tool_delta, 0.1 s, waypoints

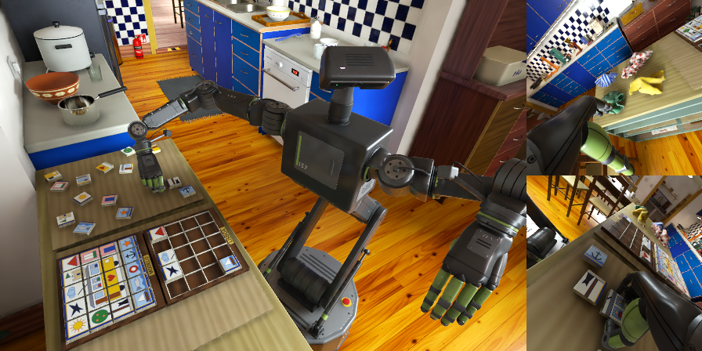R -366 802 913, 0 100 -1, 50 0 -86, 31, tips 15 15 109, 16 79 109, 6 44 74, -10 40 66, -22 39 60. L 345 502 322, 0 100 0, 68 0 73, 96, tips 15 12 123, 21 -106 124, 4 -106 125, -13 -107 122, -28 -104 102. Base. Camera 813, 3 62 78, 100 -4 0

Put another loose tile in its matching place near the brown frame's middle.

R500499500500500500496t501502500i499498499m500500499r500500500l500500499 L500500500 B500500500
